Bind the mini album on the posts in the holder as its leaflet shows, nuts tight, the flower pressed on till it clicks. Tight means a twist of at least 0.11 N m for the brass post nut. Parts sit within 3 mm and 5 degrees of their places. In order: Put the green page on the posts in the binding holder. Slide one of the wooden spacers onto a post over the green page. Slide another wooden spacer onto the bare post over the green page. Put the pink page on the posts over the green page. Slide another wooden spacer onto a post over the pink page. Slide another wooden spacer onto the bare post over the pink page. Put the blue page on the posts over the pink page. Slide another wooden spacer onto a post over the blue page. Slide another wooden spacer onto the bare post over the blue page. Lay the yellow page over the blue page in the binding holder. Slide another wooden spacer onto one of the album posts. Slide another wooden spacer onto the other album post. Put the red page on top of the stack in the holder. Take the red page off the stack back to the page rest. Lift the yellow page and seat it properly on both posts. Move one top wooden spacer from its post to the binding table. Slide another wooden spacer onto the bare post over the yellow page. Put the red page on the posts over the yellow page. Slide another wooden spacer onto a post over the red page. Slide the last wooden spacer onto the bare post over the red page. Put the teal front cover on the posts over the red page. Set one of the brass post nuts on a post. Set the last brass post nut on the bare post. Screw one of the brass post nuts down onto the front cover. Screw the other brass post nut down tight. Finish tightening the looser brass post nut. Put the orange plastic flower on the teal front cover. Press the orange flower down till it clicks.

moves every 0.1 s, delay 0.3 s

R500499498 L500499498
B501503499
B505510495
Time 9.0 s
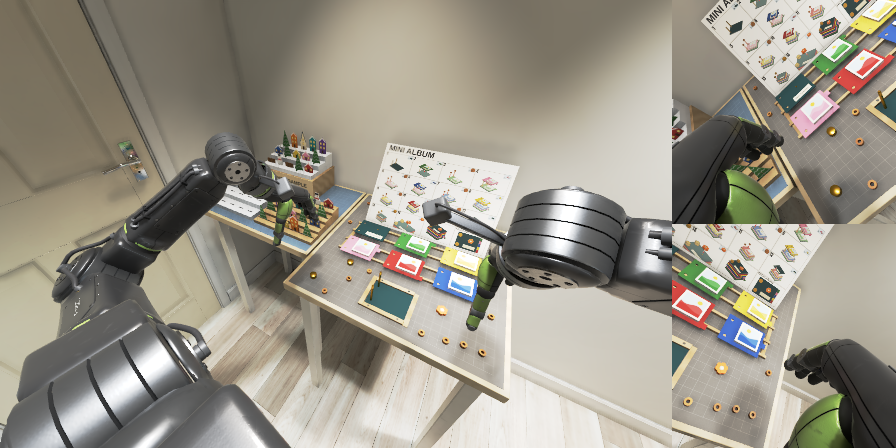C537 R557583311500600501562500579096t515488623i521606624m504606625r487607622l472604602e605540247 L475591361500600499438500421096t515512623i521394624m504394625r487393622l472396602e402583314 E539537

L500499500 B510520491
R499500503 B515530487
B520538483
B524545480
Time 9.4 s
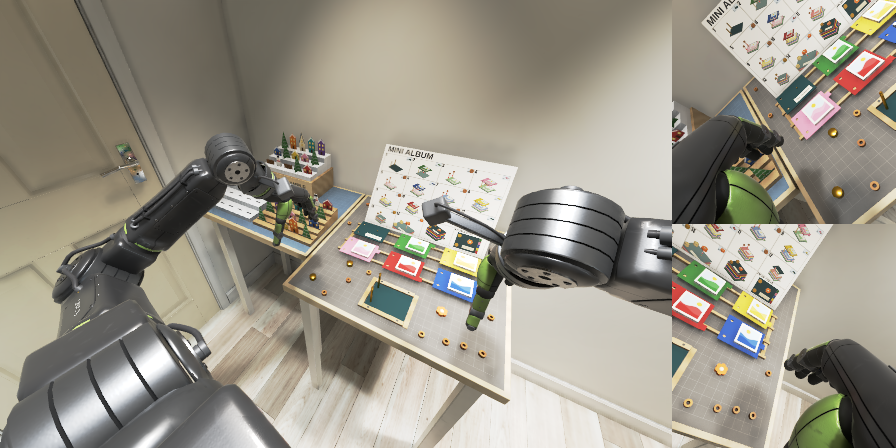C537 R556583312500600501562499579096t515488623i521606624m504606625r487607622l472604602e604540248 L475590361500600500438500421096t515512623i521394624m504394625r487393622l472396602e402583314 E539537

B526550478
B527553476
B528554475
B528553476
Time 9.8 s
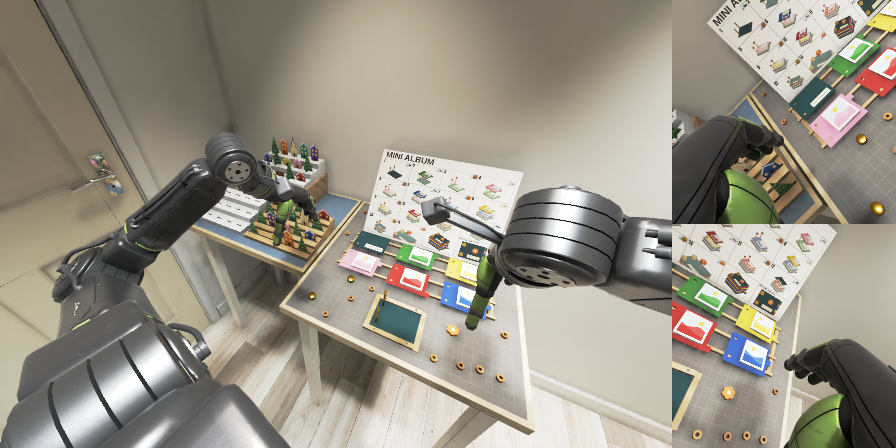C537 R556583312500600501562499579096t515488623i521606624m504606625r487607622l472604602e604540248 L475591361500600499438500421096t515512623i521394624m504394625r487393622l472396602e402583315 E539537

B526550478
B524545479
B521539482
B516532486
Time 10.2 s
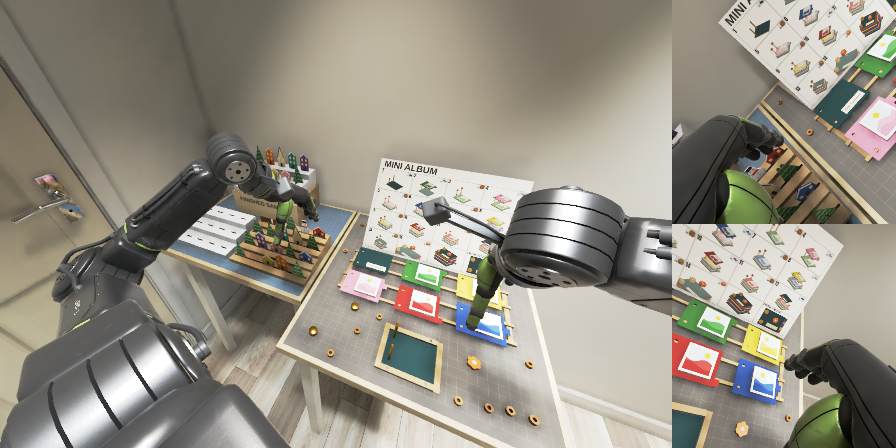C537 R557583311500600501562500579096t515488623i521606624m504606625r487607622l472604602e606540245 L475591361501600499438500421096t515512623i521394624m504394625r487393622l472396602e403582310 E539537

B511523490
B506513494
hold
hold
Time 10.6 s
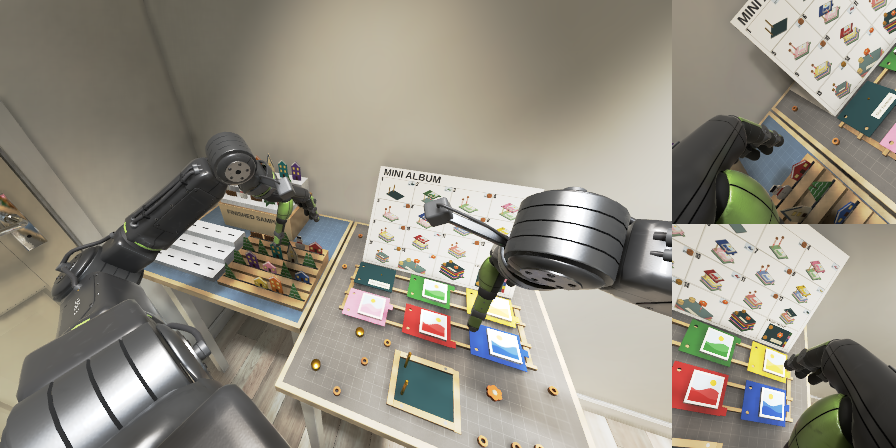C537 R557583310500600500562500579096t515488623i521606624m504606625r487607622l472604602e606540244 L475591360500600499438499421096t515512623i521394624m504394625r487393622l472396602e403582311 E539537

hold
hold
hold
hold
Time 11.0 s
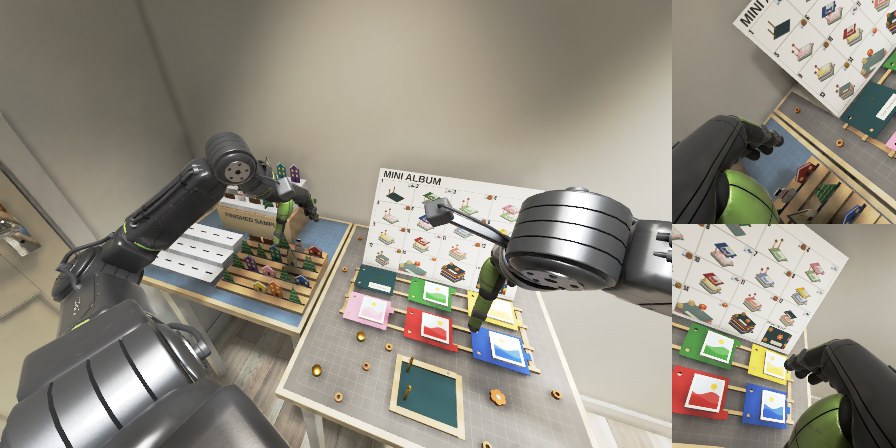C537 R557583311500600501562499579096t515488623i521606624m504606625r487607622l472604602e605540246 L475590360500600499438500422096t515512623i521394624m504394625r487393622l472396602e402582315 E539537

hold
hold
E499500
E486508
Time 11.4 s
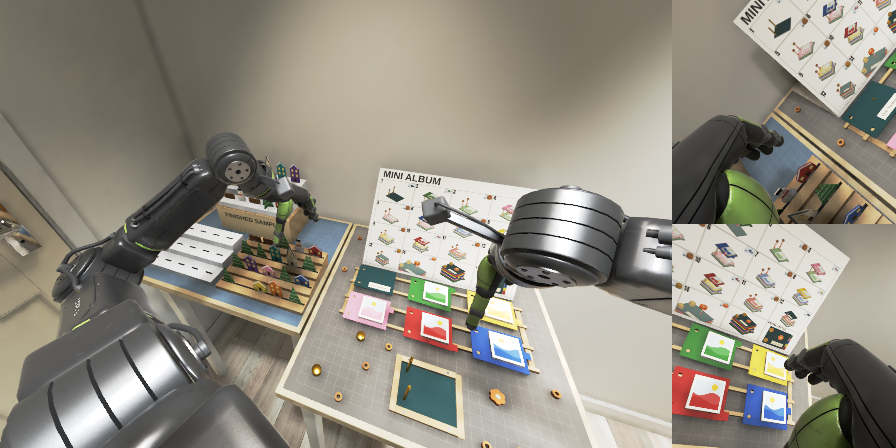C537 R557583311500600501562500579096t515488623i521606624m504606625r487607622l472604602e604540247 L475591361501600499438500421096t515512623i521394624m504394625r487393622l472396602e402583314 E539537

E459524
E427543
R500499499 L500499499 E402556
E395560
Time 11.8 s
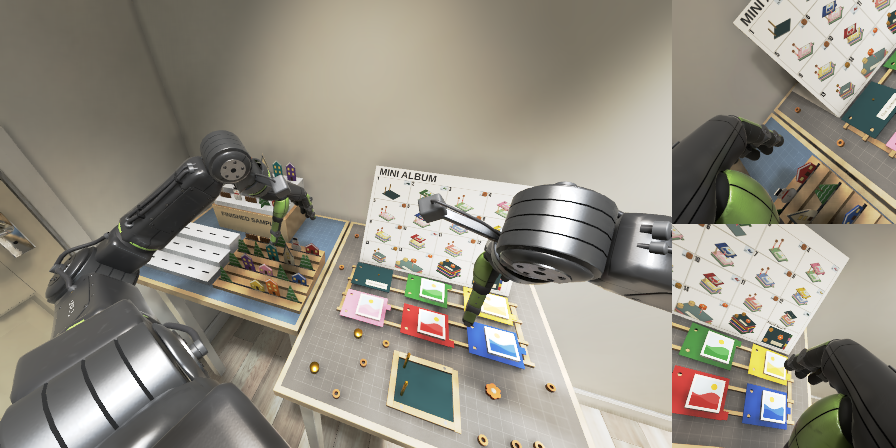C538 R555583312500600501561500580096t515488623i521606624m504606625r487607622l472604602e604540248 L473591360500600499439500421096t515512623i521394624m504394625r487393622l472396602e401582313 E538537

E408553
E439536
hold
hold
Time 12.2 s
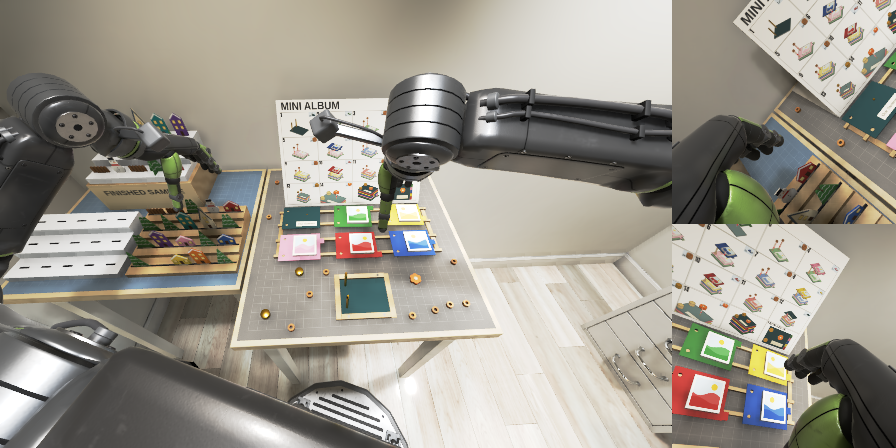C550 R521579328500600501528500596096t515488623i521606624m504606625r487607622l472604602e590535286 L427586344501600499472500404096t515512623i521394624m504394625r487393622l472396602e377578273 E517549

hold
hold
hold
hold
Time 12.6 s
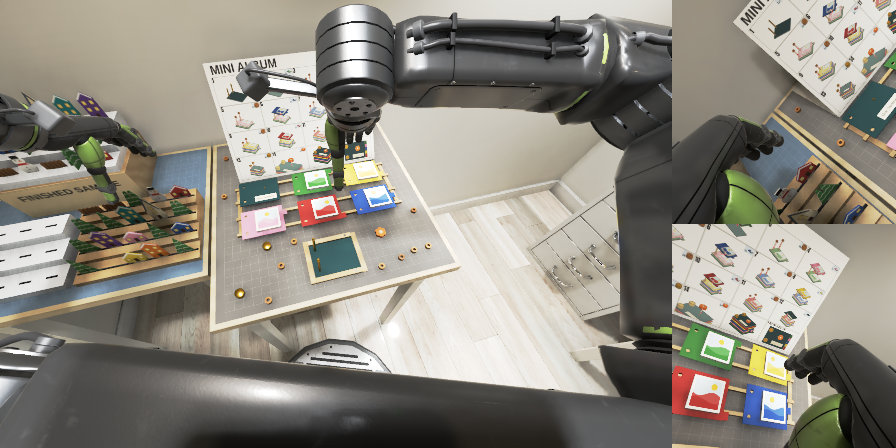C557 R500576332499600500507500600096t515488623i521606624m504606625r487607622l472604602e576533305 L405584328501600500493500400096t515512623i521394624m504394625r487393622l472396602e370575248 E505556

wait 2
Ri501500500m501500500r500484501l500495502
Ri502500500r500456492l502471507
Ri502500500m502500500r502439465l506443491
Rr503454448l507443463
Rl504469455
Rl500493469
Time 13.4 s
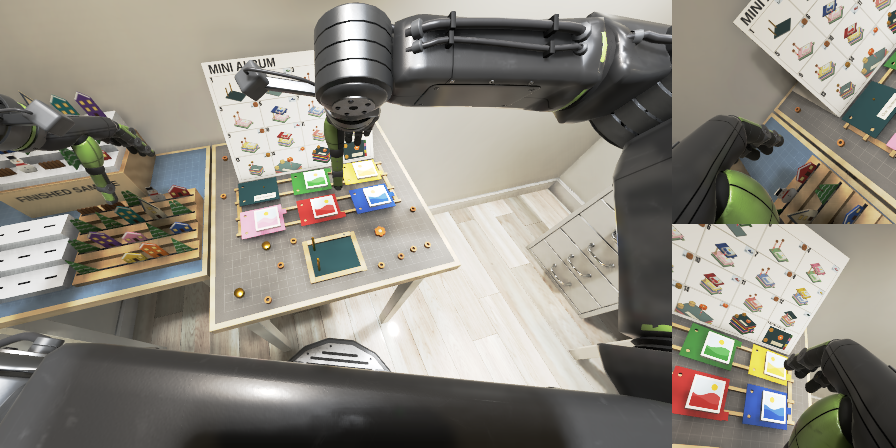C557 R500576332499600500507500600096t515488623i522605624m505606625r487585622l472594607e576533306 L405584327501600500493500400096t515512623i521394624m504394625r487393622l472396602e370575248 E505557

Rl500500490
Rr500501496l501500495
Rr500501496l501501497 Li499500500m500504500
Rr500500498l501500498 Li498500500m500524497r500516501l500505502
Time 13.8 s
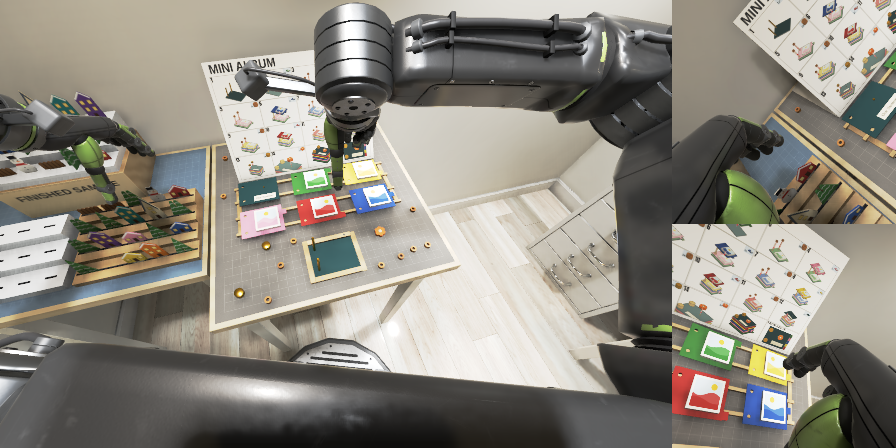C557 R500576332499600500507500600096t515488623i523606624m506606625r490539571l478539564e576533306 L405584327501600500493500400096t515512623i521394624m504394625r487393622l472396602e370575248 E505557

Rr500500499l500500499 Li496500500m501550480r500543492l502529507
Li495500500m502554456r502561465l506557491
Lm502533457r503546448l507557463
Lm501511475l504531455
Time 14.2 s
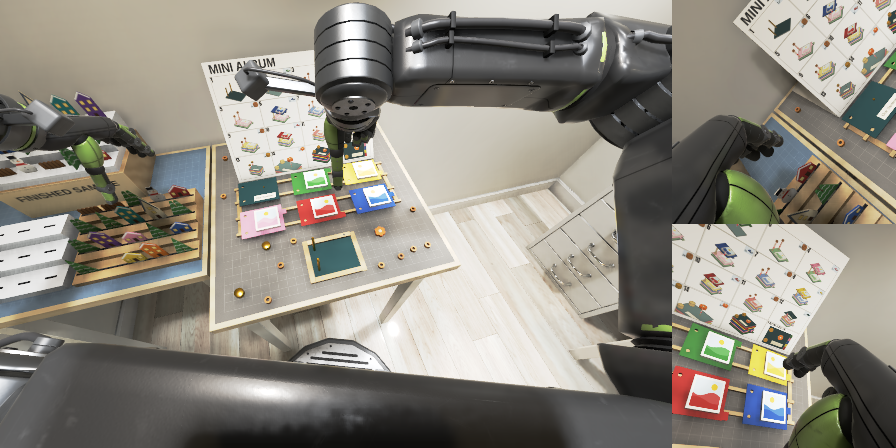C557 R500576332499600500507500600096t515488623i523606624m506606625r490540567l479539560e576533306 L405584327501600500493500400096t515512623i520394624m504403625r487397622l472397603e370575248 E505557

Rl500500501 Lm500502493l500507469
Lm500501495l500500490
R501500499t500503501i500496501m500496500 L501499499t500497501i500503501r500500496l501500495
R499503502500499500500t500512501i500485501m500488500 L501503505500498500500t500488501i500512501l501499497
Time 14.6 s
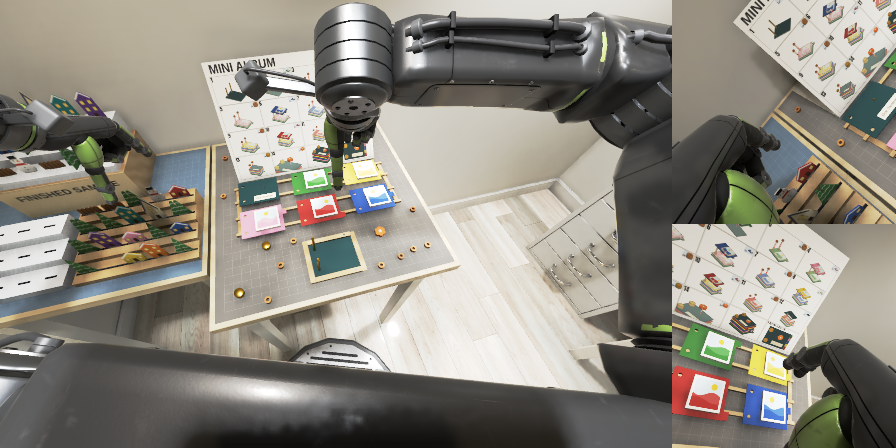C557 R500576332499600500507500600096t515488623i523606624m506606625r490540566l479539559e576533306 L405584327501600500493500400071t515512623i515396624m506456579r490460574l479462573e370575248 E505557

R497508507500498500500m500488500 L501507511500495500500t500489501i500512501
R496510509500498500500t500512500i501490500m500488500 L501508514500494500500t500489500i500510496
R496510509500498500500t500503500i500501500m500498500l500500499 L501508515501494500500t500491495i500510488
R496510508501498500500t500503500i500498500m500498500 L501508514501494500500t500489489i501512483
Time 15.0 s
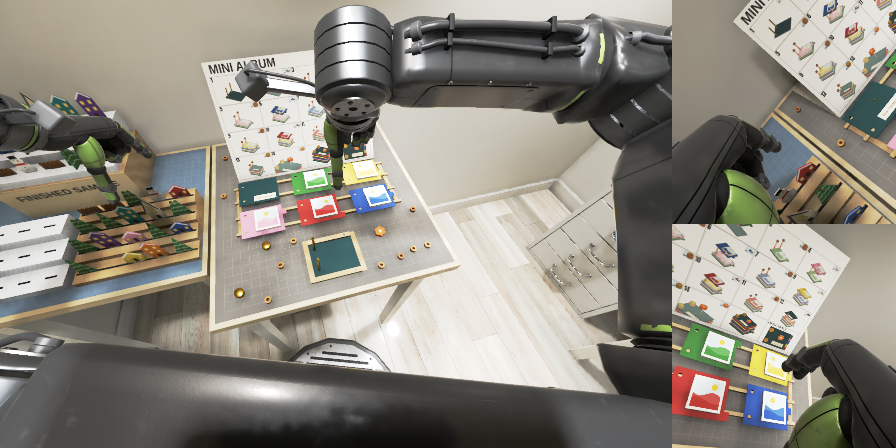C557 R499577333499600500506500600093t515492624i523599626m506601625r490540566l478539560e575533306 L405585328501600499494499400064t515508624i515402626m506457574r490460567l479461560e370575248 E505557

R496510508501498500500t500504500m500499500 L501508513501495500500t501488483i501510486e496474502
R496510508501498500500t500509500i500496500m500496500r500500498l501500499 L501508513501495500500t501490487i501510494e496473502
R496512509500498501500t500502500i501500500m500499500r499500500l501500500 L500509514500494500500t501488493i501510499e500492509
R494517515500497501500i501500500m500498500r500500501 L500514522501492500500t500490498i500505500e509527524
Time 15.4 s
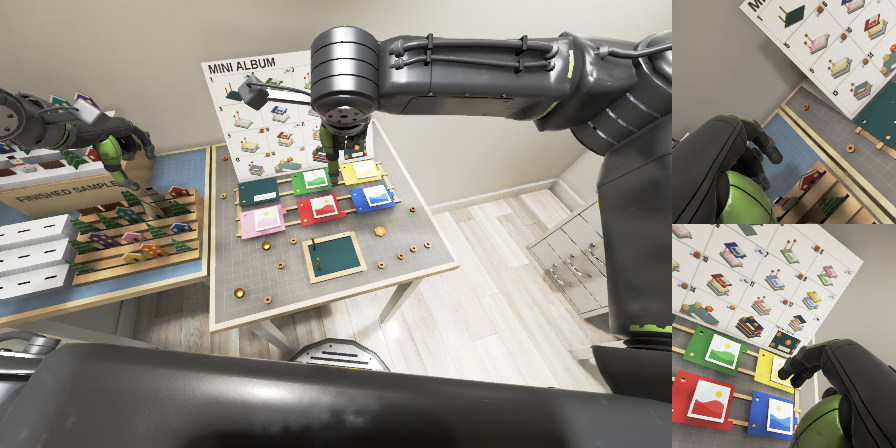C557 R497582337500600500503500600075t515502624i523591626m506592625r490540566l478539559e574536307 L405589335501600499503499400039t516492620i516419614m506457574r490460567l479461559e368568250 E505557

R490522521501495500500r500500501l500500501 L502519530501490500500t500496499i500504500
R488528524501495500500 L503523535500492500500
R487530527501494501500i499500500 L503525540t500501500i500502500
R487532528501494500500e485520504 L504527542500501501500t500497500
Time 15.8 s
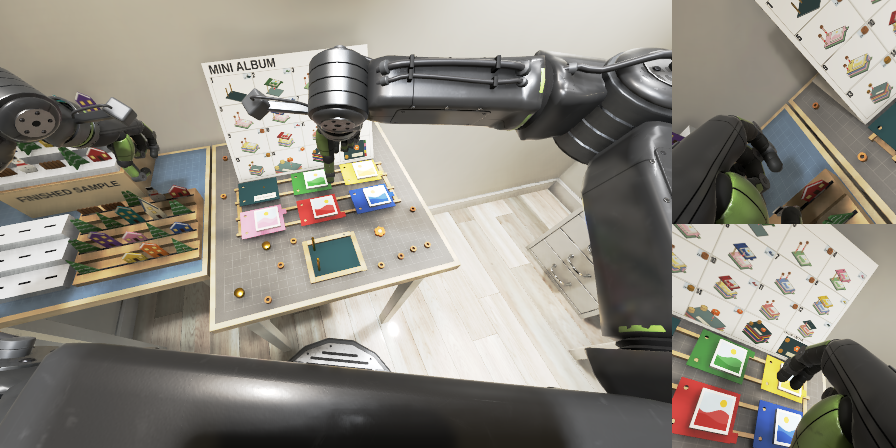C557 R494588343499600501500499600068t515507624i524588626m506590625r490540566l479539559e572540308 L404594343501600500513500401019t517478607i517431608m506457574r490460567l479461559e369566255 E505557

R486533528501494500500e480519504 L504528543501503501500
R486533529501493501500e479520503 L503528543t500500499i500502499
R486534529501493501500e477523502 L503528542501502501500t501498499i501504498m500500499r500499498l500500499
R486533528502494501500e477523500 L504528542501504501500t501500500i500501500m500499500r500500499l500501500
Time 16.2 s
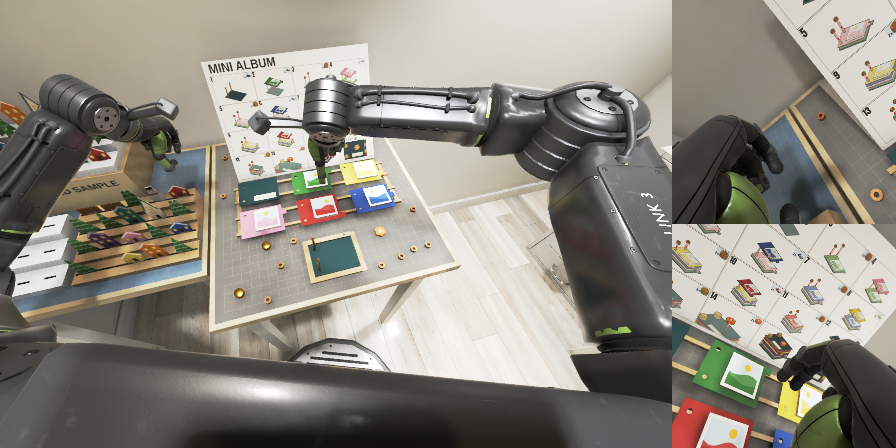C557 R489600353500600501492499600068t515506624i524588626m506588625r490540566l479539560e566549310 L405604358501600499519499402017t517477607i517433608m506457574r490460567l479461559e379581270 E505557

R487532526502494501500e474526499 L505528543501507500500t500497500i500502500m500500499r500500499l500500499
R491530519501495500500e479532496 L506529540501510500500t500499501i500498501m500500501r500500501l500500501
R495522510e486529495 L506527535501513501500t500499500
R498514502e492520496 L505526525501512501500
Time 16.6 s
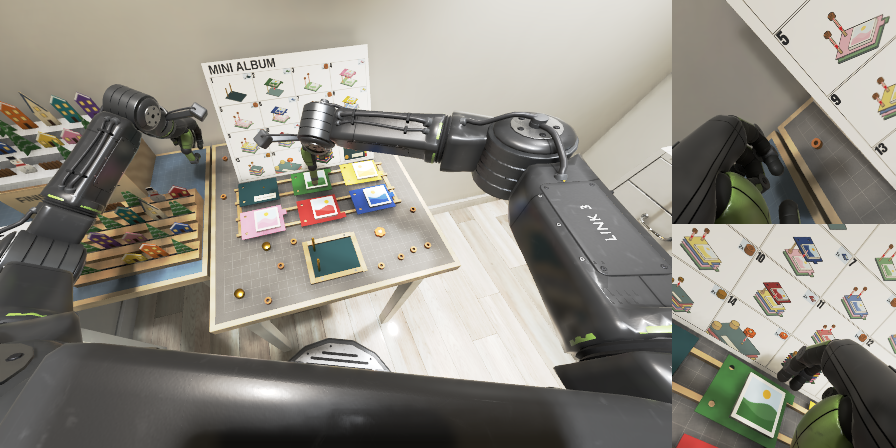C557 R481617368500600502481498598068t515506624i523588626m506588625r490540566l479539560e556558310 L406618380500600499514499401013t517474606i518435607m506457573r490460565l479461559e391587284 E505557

Re496509498 L503521513
L501515504
L500507500
R501499499
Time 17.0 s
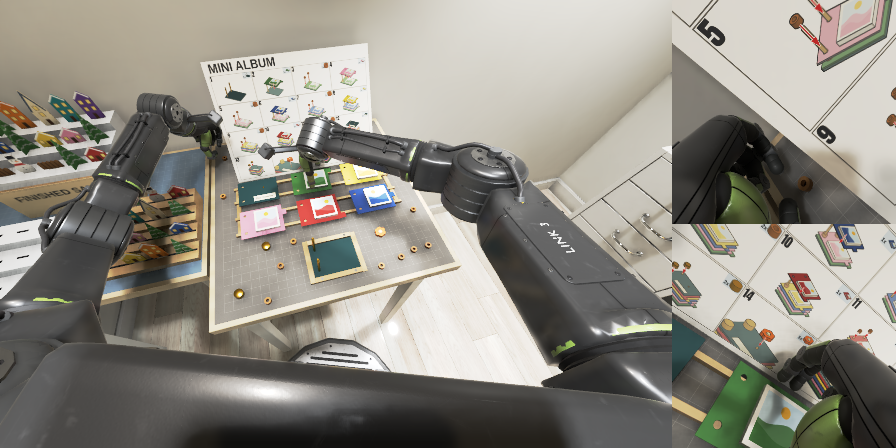C557 R478628373500600502477498597068t515506624i523588626m506588625r490540566l479539560e550569308 L409630396500600499497499400013t517473606i518433608m506457574r490460566l479461560e403586296 E505557

hold
hold
hold
hold
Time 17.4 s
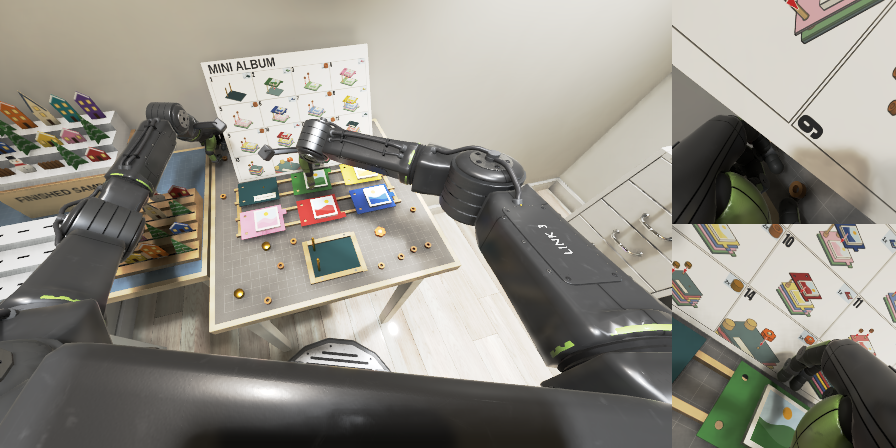C557 R478628373500600502477498597068t515506624i523588626m506588625r490540566l479539560e550570308 L409634398500600500496500400013t517473606i518433608m506457574r490460566l479461560e406587298 E505557

R501498498 L501497497
R502497497
hold
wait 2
R500503500
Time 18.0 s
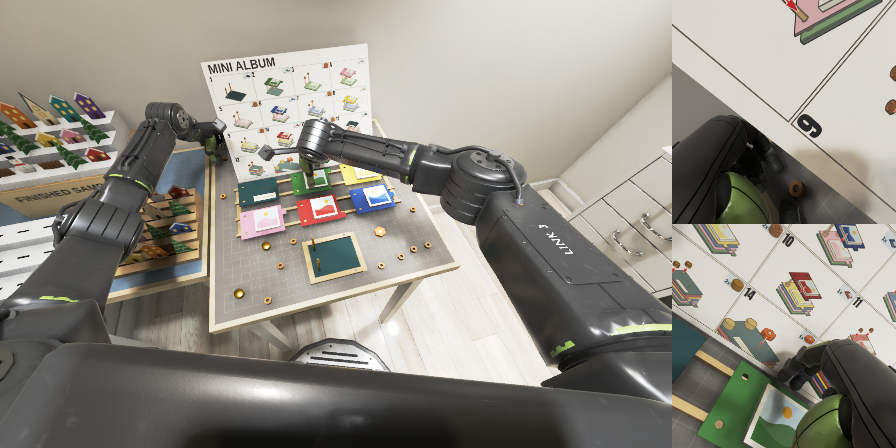C557 R478628373500600502477498597068t515506624i523588626m506588625r490540566l479539560e551570308 L409634397500600500496500400013t517473606i518433608m506457574r490460566l479461560e405587297 E505557

R498507500501501501500
R499508499
R500507499
R501507499
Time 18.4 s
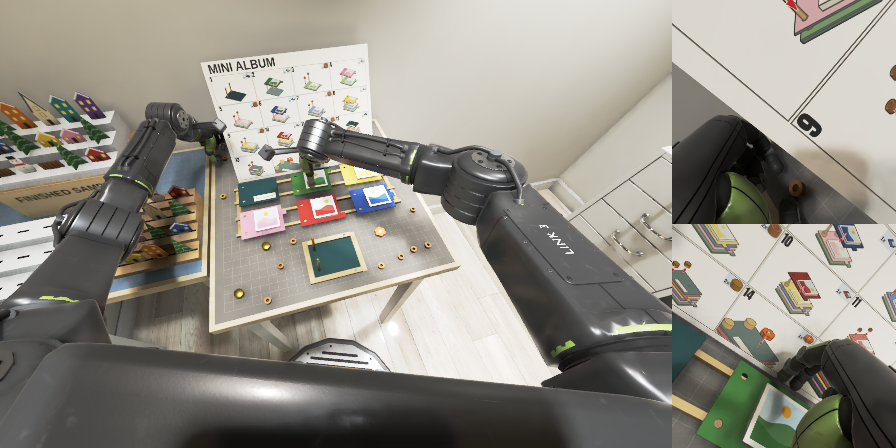C557 R479628373500600502477498597068t515506624i523588626m506588625r490540566l479539560e550570308 L409634397500600500496500400013t517473606i518433608m506457574r490460566l479461560e405587297 E505557

R501506498
hold
hold
R501502499
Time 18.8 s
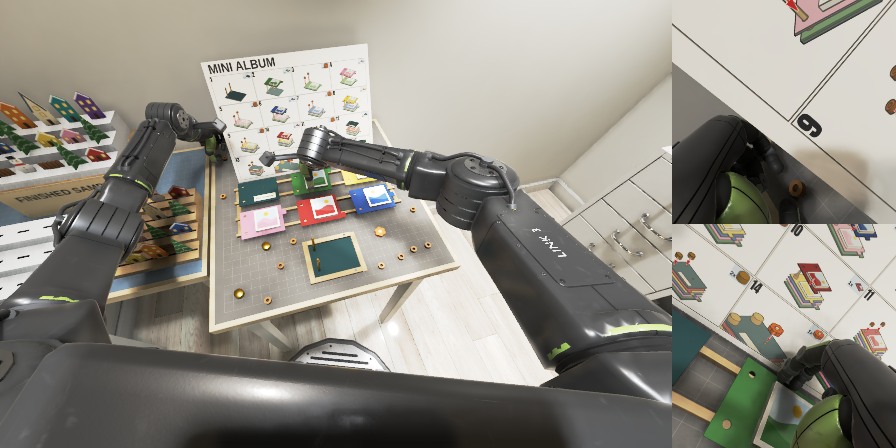C557 R478632373499600503478497597068t515506624i523588626m506588625r490540566l479539560e549572307 L409634397500600500496500400013t517473606i518433608m506457574r490460566l479461560e405587297 E505557

hold
Rm501500500
R501501498
R501500498t500505500i500496500m500495500
hold
R501500499t500505500i500496500
Ri500499500m500499500
Rt500508500i500498500m500497500r500500498l500501498
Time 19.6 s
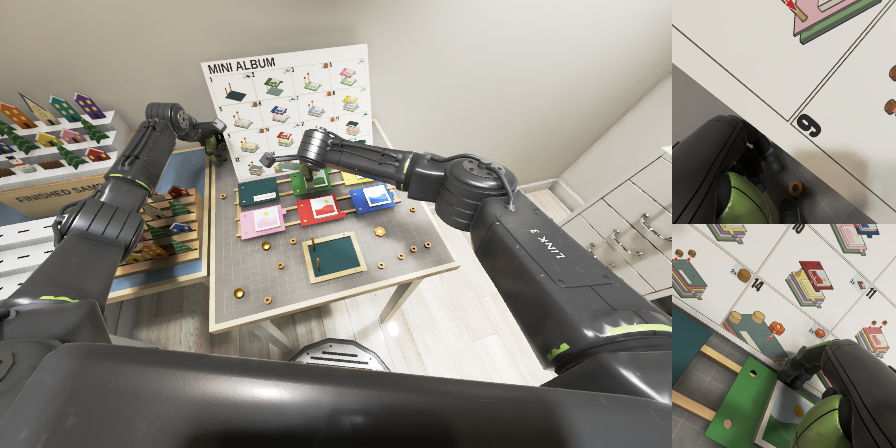C557 R478632373499600503478497597068t515505624i523588626m506588625r490540566l479539560e549573308 L409634398500600500496500400013t517473606i518433608m506457574r490460566l479461560e405587297 E505557

Rt501512500i500496500m500495500r500500497l501500497
R502499498r500500497l501500497
R502496499t501513500i500494500m500493500r500500497l501501497
R502491498i500493500m500493499r500500497l501500498
R503484492500500500500r500500497l500500498
